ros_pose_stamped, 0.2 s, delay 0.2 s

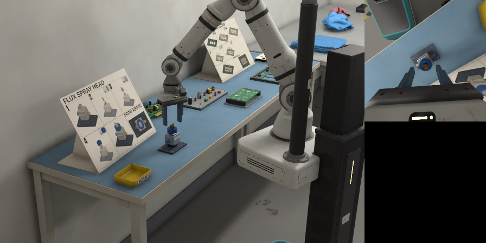R 416 289 118, 0 0 -100, 16 99 0, 55. Camera -1068 1532 918, 70 -61 -38, -66 -75 0
pose: {position: {x: 0.4164, y: 0.2891, z: 0.1182}, orientation: {x: 0.078, y: 0.997, z: 0.002, w: 0.002}}
gripper: {position: 0.0555}

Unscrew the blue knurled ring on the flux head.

pose: {position: {x: 0.4172, y: 0.2901, z: 0.0925}, orientation: {x: 0.078, y: 0.997, z: 0.002, w: 0.002}}
